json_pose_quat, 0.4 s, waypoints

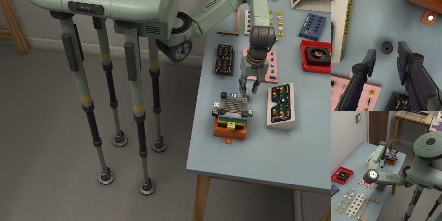R 536 -124 56, 0 0 -100, -94 -35 0, 34. Base. Camera 443 -1081 1025, -15 63 -77, 98 22 0
{"arm": {"position": [0.536, -0.124, 0.056], "rotation": [0.000, 0.822, -0.570, 0.000], "gripper": 0.034}, "base": [0.000, 0.000, 0.000]}

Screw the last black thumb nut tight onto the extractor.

{"arm": {"position": [0.536, -0.124, 0.029], "rotation": [0.000, 0.831, -0.556, 0.001]}}
